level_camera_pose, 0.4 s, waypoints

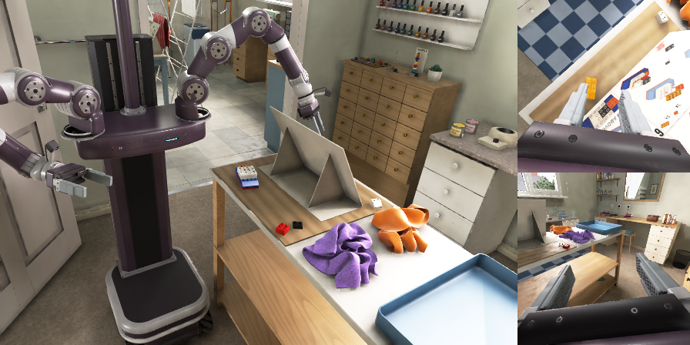R -425 558 879, 94 7 -32, -30 -21 -93, 94. L 270 568 1377, 43 88 -19, -38 -1 -92, 48. Base. Camera 1549, 3 49 87, 100 -5 0
R394639470594507468470479407094 L567642594543588481462499408048 B500500500

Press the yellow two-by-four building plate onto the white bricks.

L573667599532594489467500406048
